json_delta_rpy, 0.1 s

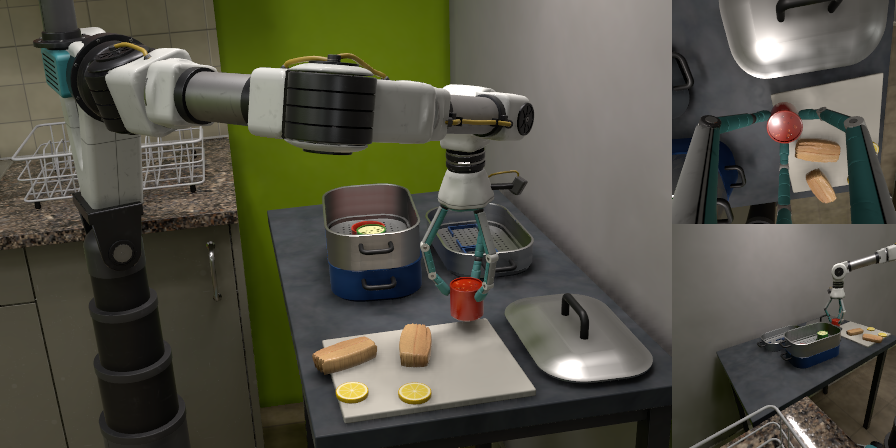R 470 -408 923, 0 0 -100, -87 -50 0, 49, tips 0 -29 199, 27 16 199, -27 16 199. Base. Camera -255 -1407 1527, 41 83 -37, 88 -47 -7

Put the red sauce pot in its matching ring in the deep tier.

{"arm": {"position": {"x": 1.2, "y": 17.8, "z": 15.4}, "grip": 0.19}}
